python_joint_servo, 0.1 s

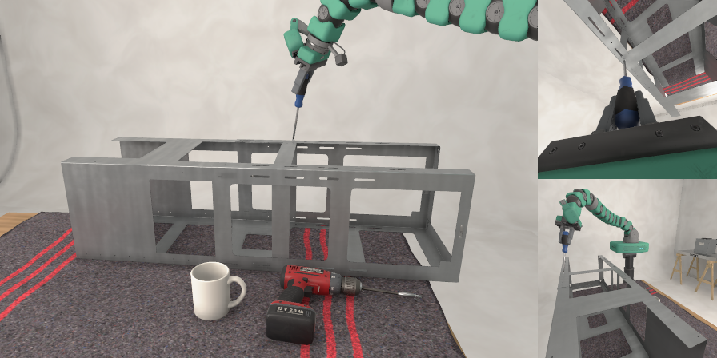R joints 86 27 -23 -3 8 26 -15, 576 -623 1157, 38 -28 -88, 41 90 -11, 29. Torso joints 476. Camera 520 536 1257, 12 -95 -30, -99 -12 0
arm.servo_j([1.505, 0.466, -0.401, -0.044, 0.148, 0.459, -0.268])
arm.gripper.move(0.029)
torso.move(0.476)

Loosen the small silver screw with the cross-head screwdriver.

arm.servo_j([1.473, 0.504, -0.371, -0.092, 0.149, 0.504, -0.560])
arm.gripper.move(0.019)
